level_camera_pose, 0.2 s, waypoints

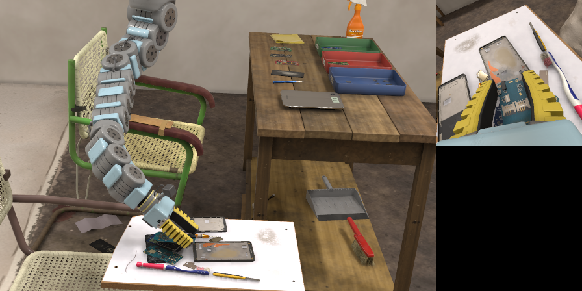R -32 919 1459, 78 61 -15, -20 0 -98, 43. Base. Camera 962, 2 41 91, 100 -4 0
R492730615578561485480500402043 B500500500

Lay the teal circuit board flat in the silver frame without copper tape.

R501728639582557497496501400039
